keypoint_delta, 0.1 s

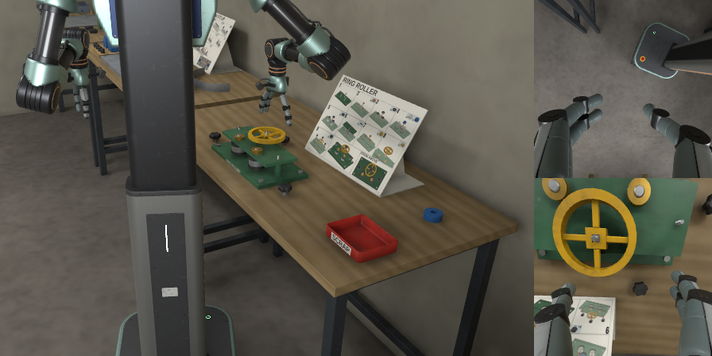R 51 681 1855, 0 100 0, -58 0 82, 126, tips 0 -75 146, 12 74 146, -12 74 146. L -587 646 1757, 0 100 0, 44 0 -90, 55, tips 0 37 145, 12 -35 147, -12 -36 147. Base. Camera 1687, 1 45 89, 100 -3 0

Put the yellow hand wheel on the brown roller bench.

R487493470493501495504501503t500500500i500500500m500500500 L500500500502500497498500505t500501500i500499500m500500500 B500500500
